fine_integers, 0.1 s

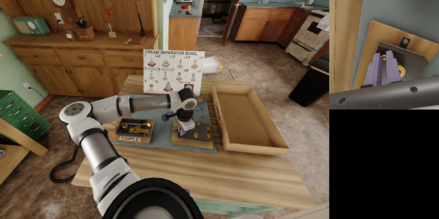R 576 -174 73, 0 0 -100, 98 20 0, 9. Base. Camera 248 -17 613, 67 -14 -73, -21 -98 0
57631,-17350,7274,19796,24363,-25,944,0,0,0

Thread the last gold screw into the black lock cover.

57626,-17354,7279,17437,26100,-20,2444,6,-2,0
